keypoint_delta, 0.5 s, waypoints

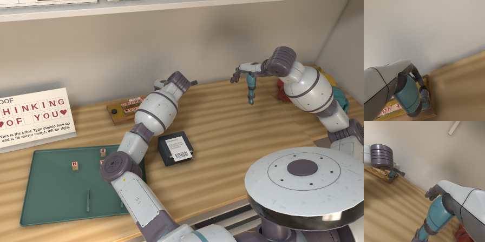R 356 772 949, 0 100 0, -39 0 92, 119, tips 21 -14 152, 30 130 154, 6 130 155. L 18 988 1074, -4 100 6, 60 7 -80, 6, tips 28 -41 132, 26 -81 135, 9 -56 79. Base. Camera 1018, 9 72 69, 99 -12 0

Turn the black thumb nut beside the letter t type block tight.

R500500500i500500500m500500500 L497502500495500504516501500t497485492i503518491m500500500 B500500500
